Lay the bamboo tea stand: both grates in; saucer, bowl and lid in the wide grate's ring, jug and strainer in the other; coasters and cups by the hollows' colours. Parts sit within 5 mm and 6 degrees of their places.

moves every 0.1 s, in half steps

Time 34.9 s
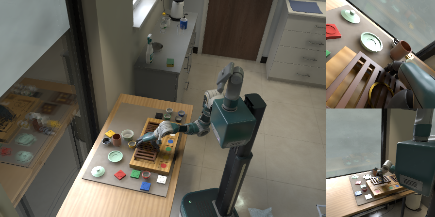C540 R488860576498600499403498523096t515478617i521618617m504618618r487618615l472610598e575847614

R504512499511498501500
R504512499506500500500
R502512499
R501508498
R503502497
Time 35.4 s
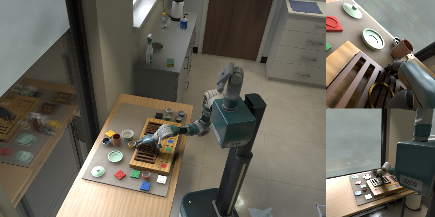C540 R488863576498600505403497522096t515478617i521618617m504618618r488618615l472610598e576847614

R505500495
R503502495498500499500
R501504498495500497500t499534507m500485503r500492503
R500504500494500500500
R502504501494500500500
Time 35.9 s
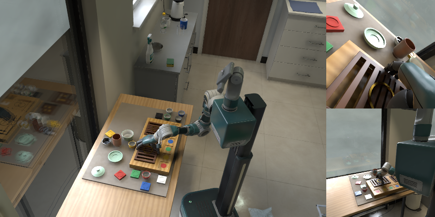C540 R488864576499600502402499522096t515478617i521617617m504617618r488617615l472610598e577847613

hold
R502500499
hold
Rt498533507
Rt499524507i500482506m500489503r500494503
R502500499t499508503i500494502m500496501r500498501
Rt500499500i500501500m500501500r500501500
Rt501499499i500501499m500501499r500501499l500502499
Rt503498498i500501498m500502498r500502498l500503498
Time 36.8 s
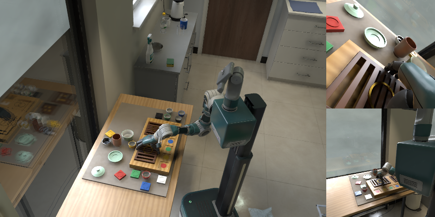C540 R488865576499600500402499522096t516477617i521620616m504619618r487619615l472610597e577847614

Rt499498498i500502498m500502498r500502498l500503498
Rt499497497i500503497m500503497r500503497l500503497
Ri500502499m500502498r500502498l500502498
Rt499497498m500501499l500502498
Rt499496498l500504497
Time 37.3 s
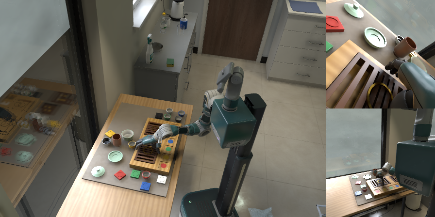C540 R488865576499600500402499522096t514474614i521622613m504622615r487622611l472615594e577847614

Rr500501500l499505496
hold
R503498497l500501499
R503488497
R502478499
R500466500
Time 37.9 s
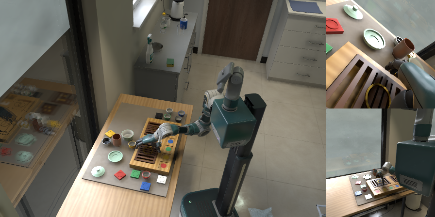C540 R488862576499600500403499522096t513473614i521622614m504622615r487623611l471619590e576847613

R501462498
R501468498
R502478499
R502488499
hold
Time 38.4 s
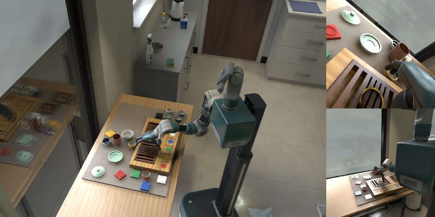C540 R488856576499600500402499522096t513473614i521622614m504622615r487623611l471619590e573847613

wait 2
Rt502500501i500498502m500499501r500498501
Rt502505504i501493506m501495504r499481504l500493506
Rt501510507i502488509m502490508r500437495l503462516
Rt498514508i502486509m502487509r502424469l506429500
Rt501511506m501489507r503443453l507430468
Rt501507503m501493503r502477461l505459455
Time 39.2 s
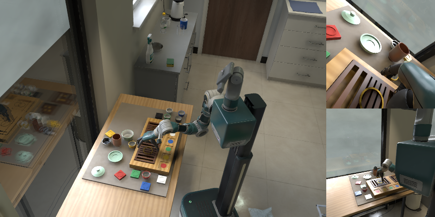C540 R488856576499600500403499522096t514485622i523607624m506610624r489545586l477549592e573847612

Rt501503501l502490468
Rr501499495l501500491
R499498498t499502501i500498501m500497500r501500497l501501496
R491496496l500500498
R477494494i500498501l500500498
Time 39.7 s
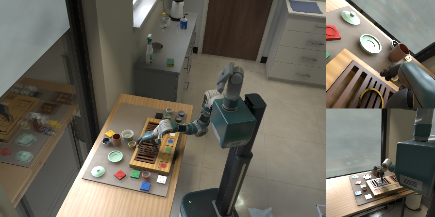C540 R487855576499600500402499522096t515489623i524605625m506605625r490540566l479539560e572847612

R452496491e454494492
R426498488
R402502484
R387504482
R380504482501500502500
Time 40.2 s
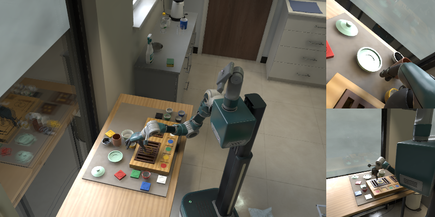C540 R466856573500600500403500522096t515490624i523604625m506604625r490540566l479539560e555844606

R381504484
R390506486
R403508488
R431514493
R459518495
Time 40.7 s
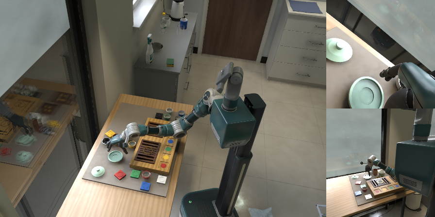C540 R439858570500600500403500523096t515490624i523604625m506604625r490540566l479539560e536836597

R484512496
R498504499
R502500499501500502500
hold
R502500499
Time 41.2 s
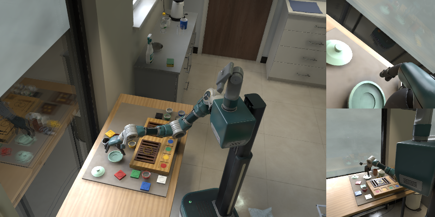C540 R436860569499600500403499522096t515490624i523604625m506604625r490540566l479539560e535835597

R502512501
R501526502
R501536502
R502536499
R502530499
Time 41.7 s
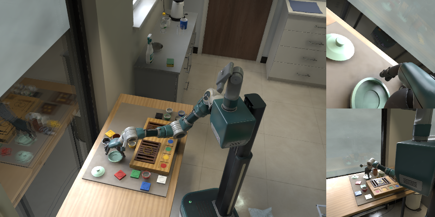C540 R436867570499600500403499523096t515490624i523604625m506604625r490540566l479539560e536836597

R501520498
R501510498
hold
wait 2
Rt500506500i500495500m500494500
Ri500489500m500489500
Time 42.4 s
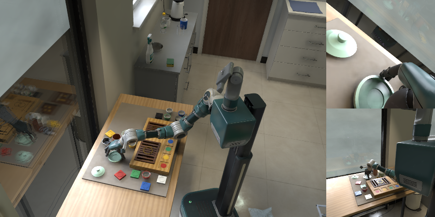C540 R436870570499600500403499523096t514491624i523602625m506603625r490540566l479539560e537837597

Rt501506501i500495500m500495500
Rt501499501i500501500
Rt500511504i500496501m500496500r500500499l500500499
Rt500522504i499488502m500489500r500500497l500500497
Rt500531503i499483502m500484500l501500497
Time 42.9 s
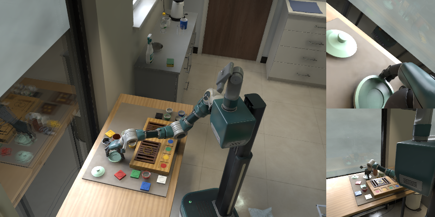C540 R436870570499600500403499523088t515494625i524598625m506597625r490540565l479539559e537837597

Rr500500497
Rt500529502m500484500r500500497l501501497
hold
Rr500500497
R504500499r500500497l500500498
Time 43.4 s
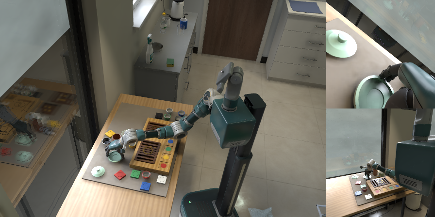C540 R436870570499600500403499523086t515495625i524597626m506597626r491540560l479540554e537837597

hold
Ri499484501m500484499r499501498l500500498
R501492498
R503478497
R516456499r500501499l500501499e499498513
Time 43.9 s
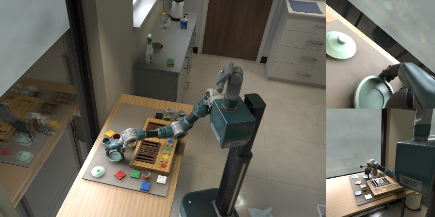C540 R436867569499600500403499523086t514495625i524596626m507596625r490541558l479540552e537837597

R543438504
R576436512
R608446515r500501499l500501499
R628460519
R635470522
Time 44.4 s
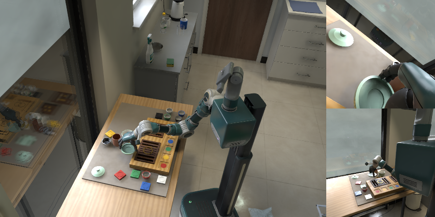C540 R461854573498600500403498522086t514495625i524596625m507596625r490542556l478542551e549842604

R633478520r499501499
R626484518e584516540
R606494513e574510535
R576506510
R543510504
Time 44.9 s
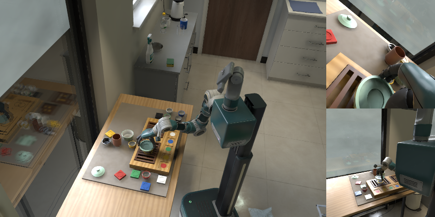C540 R487852578498600500402498522086t514495625i524596625m507596625r489543556l478542551e569846613

hold
hold
Rt502528502r500501500
hold
R504504499
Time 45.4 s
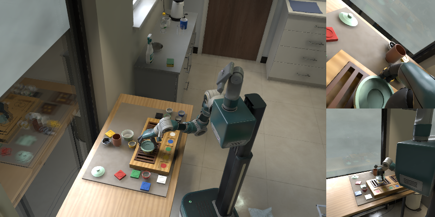C540 R488853578499600500402499522086t515495625i524596626m507596625r490543556l478542551e571846614

R503514497502500499500
R503522497
R503524497
R503520497
R501514498
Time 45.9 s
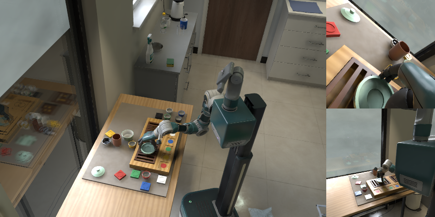C540 R488858577499600501402499522086t515495625i524596626m507596625r490543556l478542551e574847614

R502510499
R502508499
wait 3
R502500499t500514502i499492501m500492500
Rt501500500i500500501m500499500
Rt500499500i500501500m500501500
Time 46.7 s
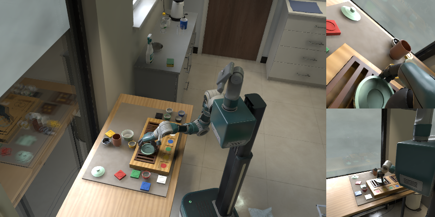C540 R488860577499600501402499522089t515493624i524597626m507597625r490543556l478542551e575847614

Rt500499500i500502500m500502500
Rt500499500i500502500m500502500
Ri500502500m500502500
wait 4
R501490498
R502476499
R495460505i500502500m500503500r500499502l500499501
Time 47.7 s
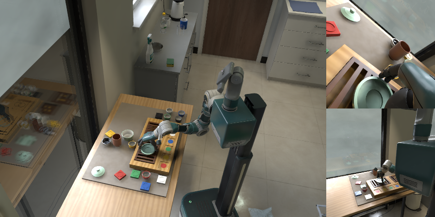C540 R488858577499600501402499522093t515491624i524600626m507599625r490543556l478542551e574847614

R483448520r500498504l500499504
R458448541m500503500r501497505l500499503
R431462565i499500500r500499506l501499505
R412478584
R405490590r500500504l500500503
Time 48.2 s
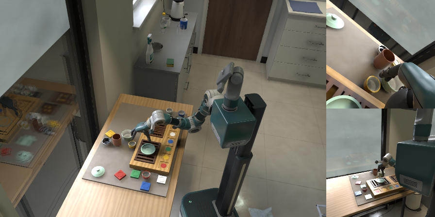C540 R474848590499600501402499522096t515491624i524602625m507603625r490541563l478540556e561843618

R407498589l500500502e450470537
R414504585r500500502e456470535
R432512569
R459522545r500500501l501500501
R483522521
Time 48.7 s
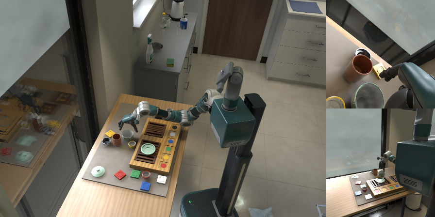C540 R454849609500600501403500522096t515491624i524602625m507603625r490541565l478540558e551837625

R496512507
Rl500499501
hold
hold
hold
R502516499498500501500t500503500i500499500m500498500
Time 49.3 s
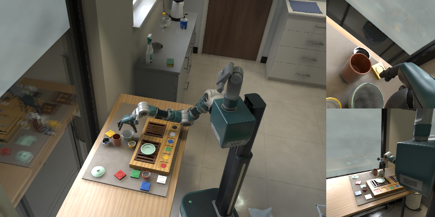C540 R453851611499600501403499522096t515491624i524602625m507603625r490540566l479539560e551837625

R502532499t500505500i500497500m500495500
R504542499i500497500
R504540499t500501500i500497500m499500500
R504534499t500507501i500497500m500497500r500500499l500500499
R501522498t500501500i500499500m500498500r500499500l501500500
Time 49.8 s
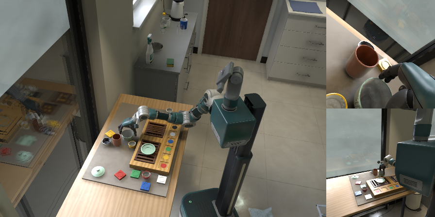C540 R453861611499600500403499522086t515497625i523597626m506599625r490540566l478539560e555839624

R501512498t500504500m500498500r500500499
Rt500497500i501500500r500500501
hold
hold
Rt500502500i500499500m500497500
Rt500508500i499493500m500492500
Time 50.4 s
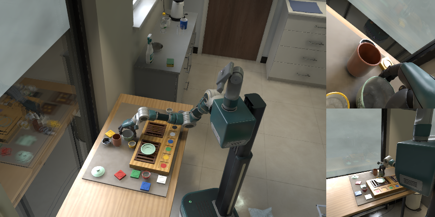C540 R453862611499600500403499522082t515498625i524596626m506595625r490540566l479539560e555839623

Rt500510500i499489500m500489500
Rt500501500i499500500m500499500r500500499
Rt500508501i500499501m500497500r500500498l500500498
Rt501521500i500494501m500493499r500500497l500500497
Rt501528498i499487500m500487498r500500497
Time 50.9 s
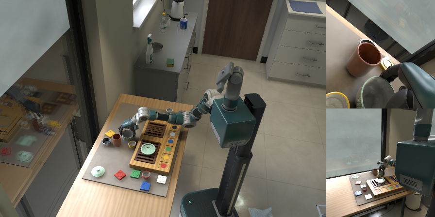C540 R453862611499600500403499522070t515506625i524592626m506591625r490540564l479539557e555839624

Rt501525498r500500497l501500497
Rt501525498i499485500m500484498r500500497
Rt501525497r500500497l501501498
Ri499486500r500500497l500500498
Rt501526497l500500498
R502496499r500501497l500500498
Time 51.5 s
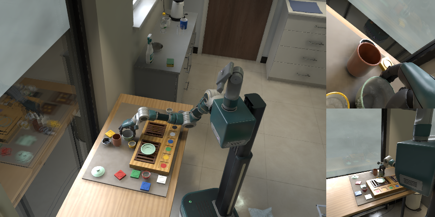C540 R453863611499600500403499522069t515506625i524590626m506590625r491540559l479539554e555839623

R503484497
R505468495
R520448482m500486498r499501499l500501499
R540434466
R567432443
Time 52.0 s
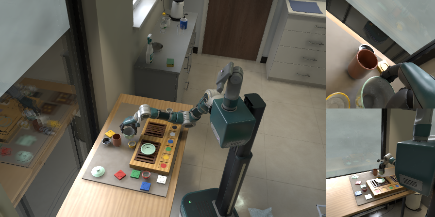C540 R457853607499600500403499522069t515506625i524590626m506590625r490541557l479540552e555839624

R585438426r500501499l500501499
R594452415
R595464410
R591478410
R580488415
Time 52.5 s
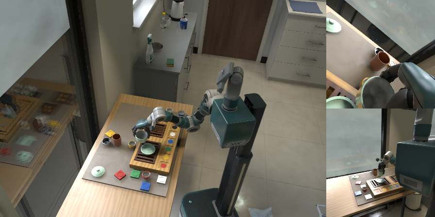C540 R480842587498600501403498522069t515506625i524590626m506590625r490542556l478541551e561843617

R559504435
R536514459
R517512480
R508504491
hold
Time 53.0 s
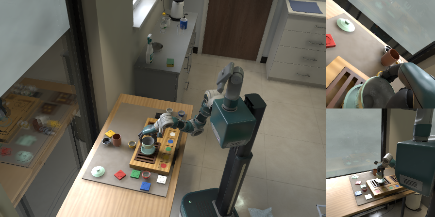C540 R488844577499600500402499522069t515506625i524590626m506590625r490542556l478541551e565846613

hold
R501508498
R502520499
R504526499
R504522499
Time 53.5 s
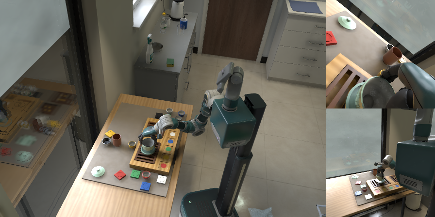C540 R488848577499600500402499522069t515506625i524590626m506590625r490542556l478541551e568846613

R502516499e512498511
R502512499e507498510
R502508499
R503504497
R501500498
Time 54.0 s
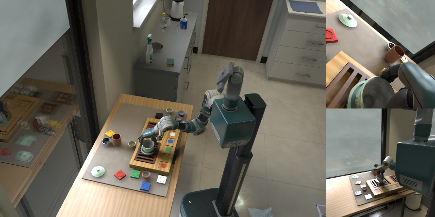C540 R488850577499600500402499522069t515506625i524590626m506590625r490542556l478541551e570846615

hold
Rt503526498r500501499l500501500
hold
Rt502520499i499490500m500489499r500501500
Rt500507500i500497500m500496500r500499500l500499500
Rt499500500i500501500m500501500
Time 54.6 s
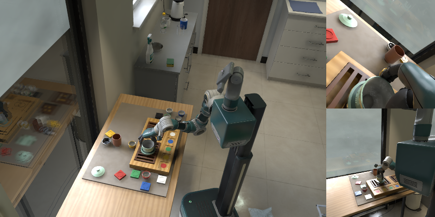C540 R488851577499600500402499522070t516505625i524590626m506590625r490543556l478542551e570846614

Rt499499500i500501500m500501500
R504500499t499499500i500502500m500502500
Rt499498500i500502500m500502500
Rt499496500i500504500m500504500
Rt500497500
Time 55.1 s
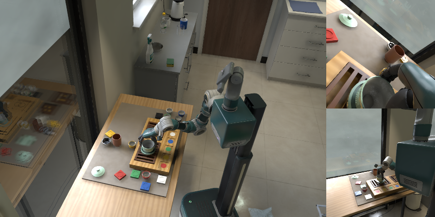C540 R488851577499600500402499522077t515501625i524594626m506593625r490542556l478541551e570846615

Rt500497500m500503500r500499502l501500501
Rt500498500r500499506l501498505
Rr500499505l501499504
R501498498t500499500l501498504
R501496498r500500505l500500504
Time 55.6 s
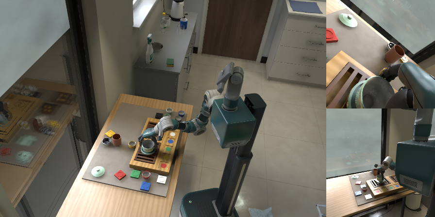C540 R488851577499600500402499522083t515498625i524596626m506596625r490540561l479539555e570846615

R501488498
R502478499l500500503
R502468499
R501462498
R501468498
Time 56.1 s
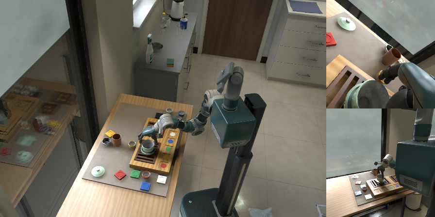C540 R488845577499600500402499522083t515498625i524596626m506596625r490540565l479539559e566846613

R502478499
R502488499
hold
hold
hold
R492494494t500504500i500496500m500494500
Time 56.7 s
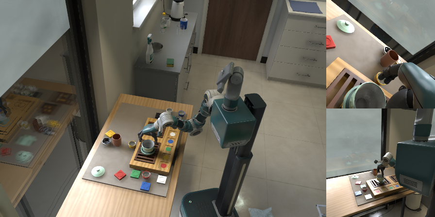C540 R488842577499600500402499522083t515498625i524596626m506596625r490540566l479539559e563845613

R475490486t500510500i500490500m500489500
R449492473501498502500t500510500i500490500m500488500
R422496460501496502500t500510500i500490500m500488500
R398502450500494500500t500510500i500490500m500488500
R386508443500492500500t500509500i500490500m500488500
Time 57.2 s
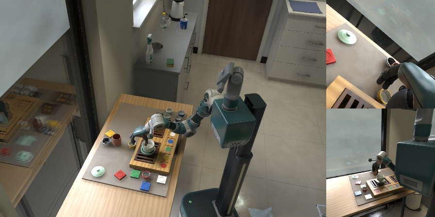C540 R472841570499600500402499520054t515511625i524582626m506579625r490540566l479539559e550843605

R381512440501492502500t500509500i500489500m500490500
R383514440499490502500t500509500i500494500m500495500e423460462
R383516440499490502500t500508500i500494500m500497500e417448480
R382518442499490502500t500506499i500494499m500495499e413436485
R382522442499490502500t500501500i500497500m500499500e416430476
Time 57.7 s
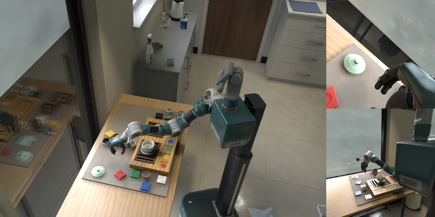C540 R440845554500600501401499512030t515524625i524569626m506569625r490540566l479539559e528830595

R385526441499490502500t500501500e422422468
R395534447i500501500e432424453
R408540456499496502500
R439544470499496502500
R468538482499496504500
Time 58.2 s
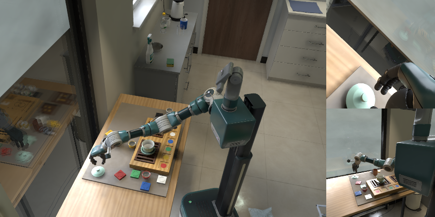C540 R415854542500600500400500506029t515524625i524569625m506569625r490540566l479539559e512812583

R490524495
hold
hold
R504500499
hold
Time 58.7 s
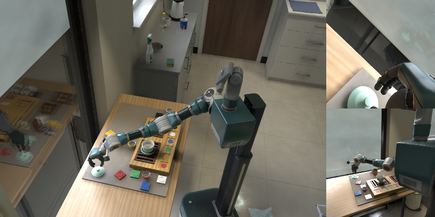C540 R413857542498600500400498505029t515524625i524569625m506569625r490540566l479539559e512812581

hold
R501512498
R501528498
R504536499
R504536499
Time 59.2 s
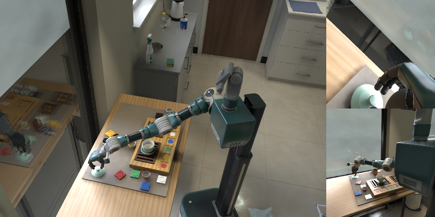C540 R413863542498600500400498505029t515524625i524569625m506569625r490540566l479539559e512812580

R504530499
R504520499
R504508499
hold
R502498499
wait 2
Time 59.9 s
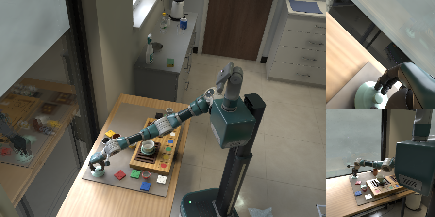C540 R413867542498600500400498505029t515524625i524569625m506569625r490540566l479539559e513812579

hold
hold
hold
R506498500
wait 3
Rt500504500i500497500m500497500
Rt500510500i500492500m500491500
